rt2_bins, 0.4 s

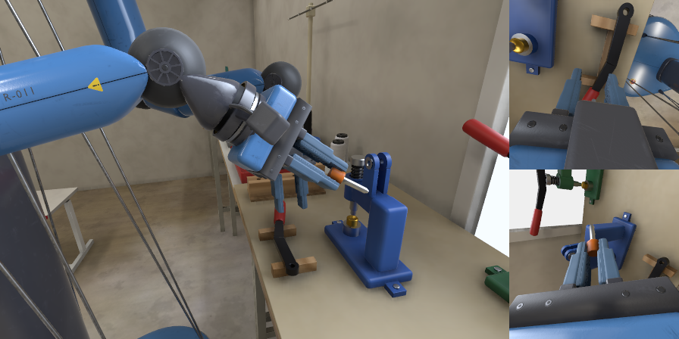R 442 -184 219, 80 4 -59, -54 -37 -76, 16. L 431 -30 95, 4 -19 -98, -100 -9 -3, 36. Base. Camera 313 -501 358, 10 92 -37, 99 -12 -4

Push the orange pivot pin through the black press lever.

0 128 128 128 128 128 128 255 109 118 102 136 133 92 158 128 128 128
